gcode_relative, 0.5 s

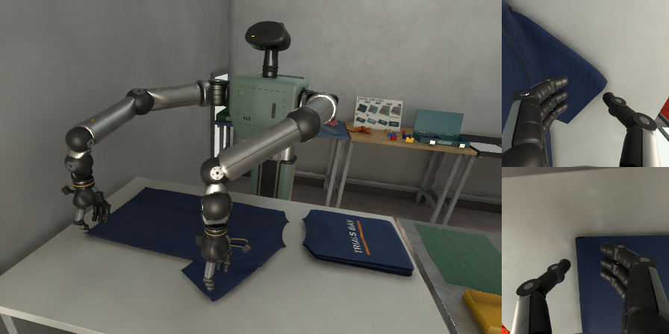R 662 -383 48, 0 2 -100, -97 -24 0, 46, tips 0 -32 144, 23 31 146, 0 31 146, -23 31 146. L 669 114 54, 0 -1 -100, 97 23 0, 55, tips 0 37 145, 23 -35 147, 0 -36 147, -23 -35 146. Base. Camera 1158 408 645, -84 -36 -41, -41 91 6

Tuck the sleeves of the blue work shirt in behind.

T1 G91 G1 X-2.8 Y0.4 Z-6.7 A-0.7 B2.0 C-0.5 S46.8
T2 G91 G1 X-4.1 Y2.9 Z-8.7 A0.0 B0.5 C0.0 S54.1
